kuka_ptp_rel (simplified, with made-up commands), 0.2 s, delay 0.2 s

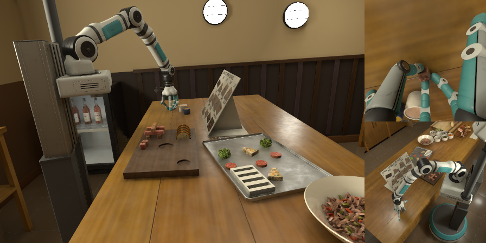R joints -39 59 85 0 36 34, 524 377 20, 0 0 -100, 100 7 0, 23, tips 0 -19 147, 112 -36 130, 12 16 147, -11 16 147, -113 -37 129. Torso joints 878. Base. Camera 210 -1129 402, 24 92 -30, 96 -27 -7

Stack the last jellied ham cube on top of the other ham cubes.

GRIP(5.2)
SET_index({index_x -5.4, index_y 1.3, index_z 4.1})
SET_little({little_x 3.8, little_y 1.1, little_z 3.2})
